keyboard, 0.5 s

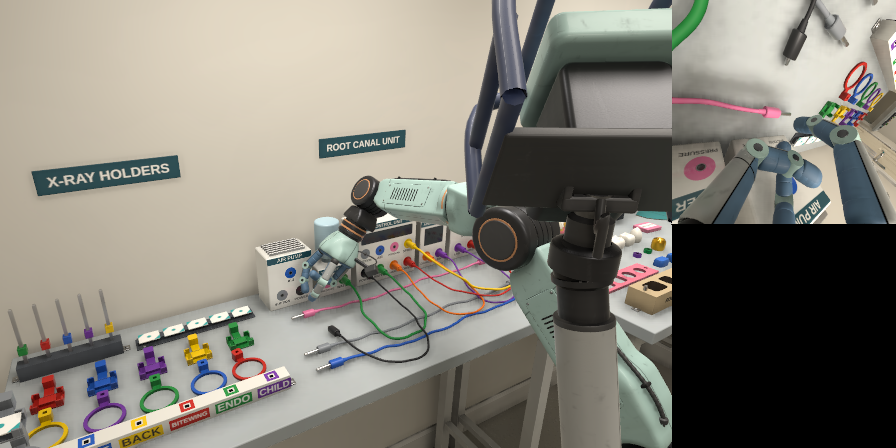R -58 495 869, -53 80 -26, -73 -59 -34, 31, tips 0 28 102, 19 10 147, -18 11 146. Base. Camera 553, -1 36 93, 100 2 0

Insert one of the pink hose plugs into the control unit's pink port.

> a3 f4 w1
